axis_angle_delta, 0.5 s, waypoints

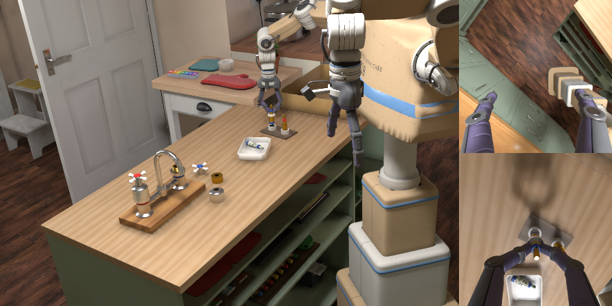R 237 -673 99, 0 0 -100, -88 48 0, 10, tips 0 -13 145, 0 14 146. L 366 455 483, 2 0 -100, 0 -100 0, 126, tips 0 75 146, 0 -74 147. Base. Camera 753 1432 1015, -13 -88 -45, -97 20 -10

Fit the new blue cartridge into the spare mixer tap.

right position: 11.1 10.1 6.7; rotation: 0.00 0.01 -1.00 34.8; gripper: 0.0; thumb: 0.0 1.4 -0.6; index: 0.0 -2.0 -0.9
left position: 0.0 0.0 0.0; rotation: -0.51 -0.86 -0.03 0.1
base: 0.0 0.0 0.0
